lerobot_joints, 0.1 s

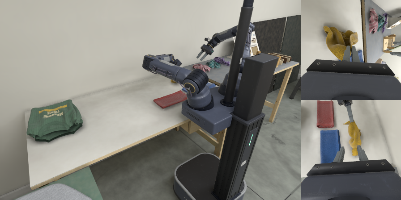R joints 40 40 21 71 13 72 -118, 547 -326 1052, 16 68 -72, 99 -7 15, 40. L joints 13 78 57 78 -65 33 44, 587 -128 966, 23 -70 -68, -21 -71 67, 5. Torso joints 592. Base. Camera -626 918 1589, 74 -45 -50, -53 -85 -3
{"right_j1.pos": 39.7, "right_j2.pos": 39.9, "right_j3.pos": 20.9, "right_j4.pos": 71.0, "right_j5.pos": 12.6, "right_j6.pos": 71.6, "right_j7.pos": -118.5, "right_grip.pos": 37, "left_j1.pos": 13.1, "left_j2.pos": 78.3, "left_j3.pos": 57.0, "left_j4.pos": 78.4, "left_j5.pos": -65.0, "left_j6.pos": 32.5, "left_j7.pos": 43.7, "left_grip.pos": 4, "t1.pos": 591.9, "forward.pos": 0.0, "left.pos": 0.0, "turn_left.pos": 0.0}

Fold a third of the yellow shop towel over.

{"right_j1.pos": 41.4, "right_j2.pos": 40.8, "right_j3.pos": 22.0, "right_j4.pos": 69.8, "right_j5.pos": 14.9, "right_j6.pos": 73.7, "right_j7.pos": -119.0, "right_grip.pos": 37, "left_j1.pos": 11.7, "left_j2.pos": 75.9, "left_j3.pos": 59.7, "left_j4.pos": 76.5, "left_j5.pos": -63.3, "left_j6.pos": 39.0, "left_j7.pos": 35.7, "left_grip.pos": 3, "t1.pos": 591.9, "forward.pos": 0.0, "left.pos": 0.0, "turn_left.pos": 0.0}
